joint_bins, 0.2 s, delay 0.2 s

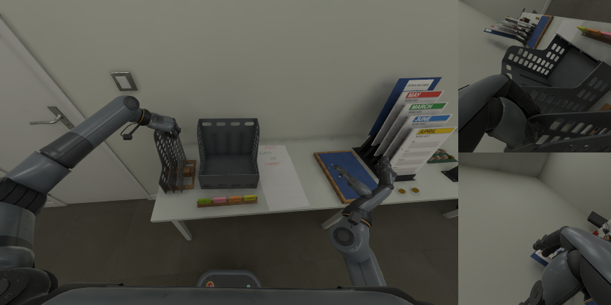R joints -42 13 8 125 -115 -33 -148, 412 -393 374, 99 3 15, -1 -95 30, 96, tips 17 -13 122, 29 106 123, 6 107 125, -18 107 121. L joints 41 61 -34 87 101 -61 -75, 658 265 270, 38 -4 -92, -6 100 -7, 0, tips 17 -39 123, 24 -53 124, 6 -53 124, -13 -40 64. Torso joints 749. Base. Head 1 48. Camera 129 1 742, 67 1 -74, 1 -100 0

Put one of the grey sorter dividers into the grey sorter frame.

128 128 128 128 128 128 128 255 128 128 128 128 128 128 128 128 128 128 128 128 132 131 131 130 130 122 133 0 128 128 128 128 128 128 128 128 128 128 128 127 128 128 128 128 128 128
